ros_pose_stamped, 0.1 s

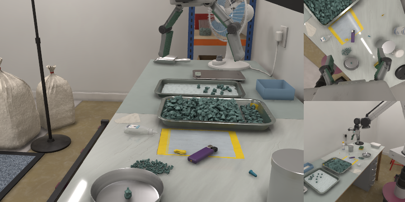R 489 -456 974, 13 -3 -99, 6 -100 4, 126. Base. Camera -3 -708 1074, 76 56 -32, 59 -81 -1
pose: {position: {x: 0.4892, y: -0.4555, z: 0.9742}, orientation: {x: 0.997, y: 0.030, z: 0.065, w: 0.019}}
gripper: {position: 0.1260}
base: {forward: 0.0000, left: 0.0000, turn_left: 0.000}

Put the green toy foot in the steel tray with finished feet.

pose: {position: {x: 0.4893, y: -0.4548, z: 0.9746}, orientation: {x: 0.997, y: 0.030, z: 0.066, w: 0.019}}
base: {forward: -0.0368, left: -0.0217, turn_left: 0.063}
